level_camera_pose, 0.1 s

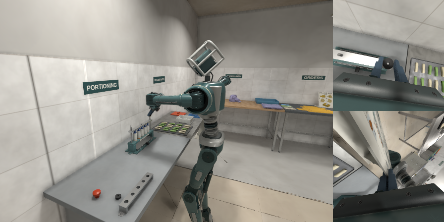R 384 386 1553, 12 68 -72, 80 -50 -34, 2. L -154 401 1416, -53 82 22, 39 0 92, 29. Base. Camera 638, 0 25 97, 100 -1 0
R596597638512568428580450466002 L462600604447582522539500592029 B500500500

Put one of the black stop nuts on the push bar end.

R596596638512568428580450466000 L462600604447582522539500592044
